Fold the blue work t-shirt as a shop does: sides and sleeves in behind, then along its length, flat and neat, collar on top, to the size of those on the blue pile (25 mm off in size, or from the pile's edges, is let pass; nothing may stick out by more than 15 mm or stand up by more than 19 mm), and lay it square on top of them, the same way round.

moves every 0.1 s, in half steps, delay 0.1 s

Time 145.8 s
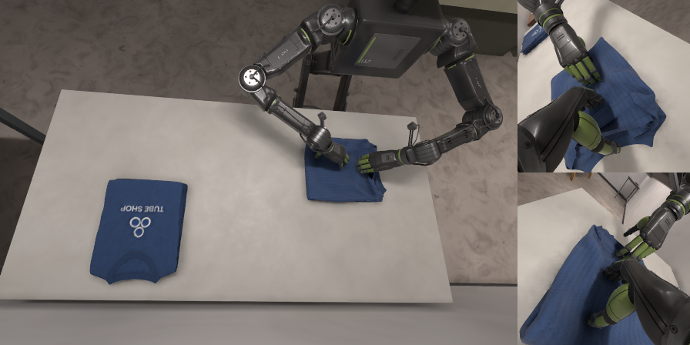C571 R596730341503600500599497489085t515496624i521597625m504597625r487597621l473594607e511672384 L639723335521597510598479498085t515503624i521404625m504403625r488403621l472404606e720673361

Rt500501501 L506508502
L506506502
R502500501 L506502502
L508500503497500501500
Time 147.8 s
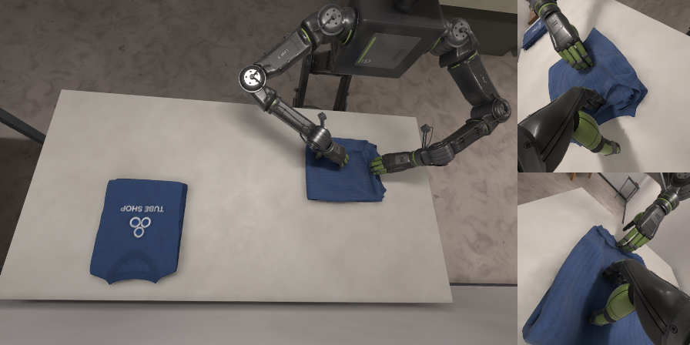C571 R596731341503600500599497489079t515500625i521594625m504594625r488589621l472591608e511672384 L655726334520598508598480499085t515503624i521404625m504403625r488403621l472404606e731673369

L516500502
Rt500499499 L516500502
L517500500
L517498500
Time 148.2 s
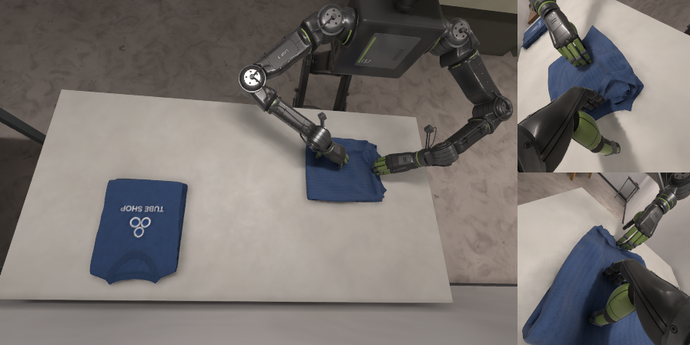C571 R596731341503600500599497489080t515499624i521594626m504594625r488589621l472590609e511672384 L659726334520598508598480499085t515503624i521404625m504403625r488403621l472404606e733673371

Rr500499500 L516496502
Ri500499500m500499500l500499500 L516494502
Rt500501500 L516490502
L516486502
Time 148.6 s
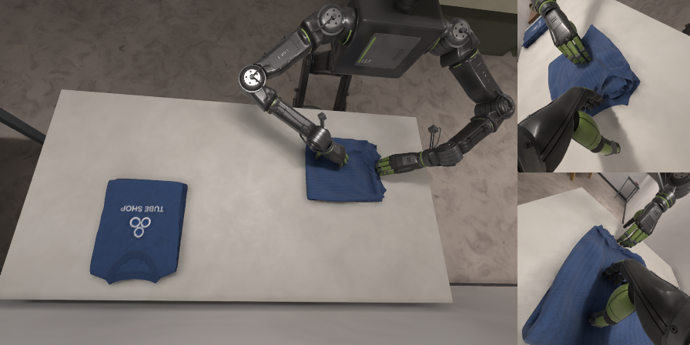C571 R596731341503600500599497489079t515499624i521593626m504594625r488588621l472589609e511672384 L663725334520598508598480499085t515503624i521404625m504403625r488403621l472404606e736672373

Rm500499500r500499500 L515484501
Ri500499500m500498500 L515484501
L510488501
hold
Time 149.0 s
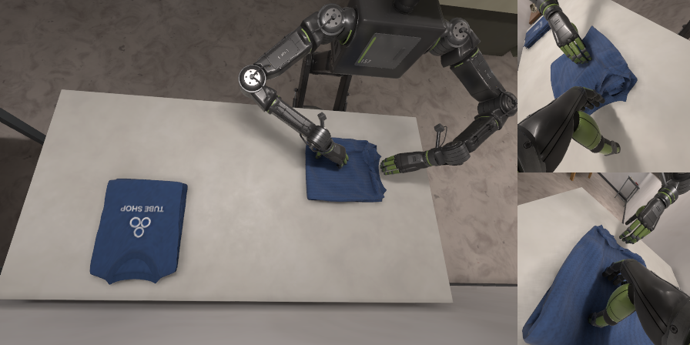C571 R596731341503600500599497489078t515499624i521593626m504592625r488587621l472589609e511672384 L666722334520598508598480499085t515503624i521404625m504403625r488403621l472404606e737671374

Rr500499500l500499500
Ri500499500
L497496503
Rt500501500 L487486506
L479474512
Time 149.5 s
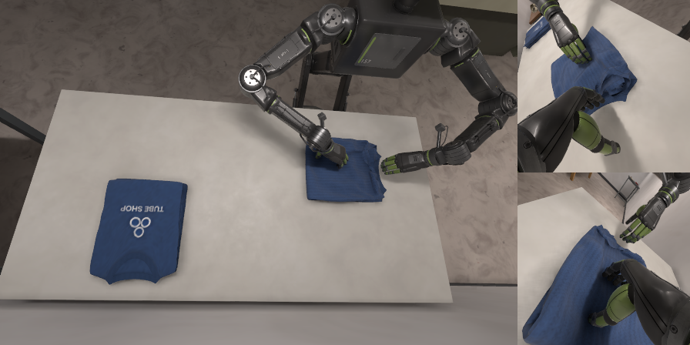C571 R596731340503600500599497489078t515499624i521592625m504592625r488587621l472588609e511672384 L665721334520598508598480499085t515503624i521404625m504403625r488403621l472404606e737671373

L474470514e492484487
Ri500499500m500499500 L474472512
L473476512
Rt500502500r500499500 L472480513
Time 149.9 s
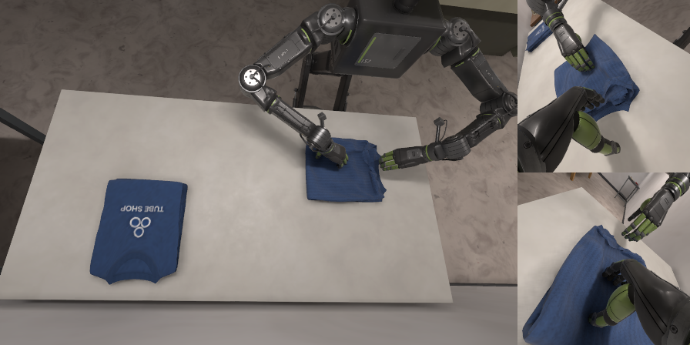C571 R596731341503600500599497489077t515500624i521592625m504592625r488587621l472588609e511672384 L659716336521598508598479499085t515503624i521404625m504403625r488403621l472404606e735668371

L472484513
Ri500499500m500499500 L472488513
Rl500499500 L469494515
Rm500498500r500499500 L467498516
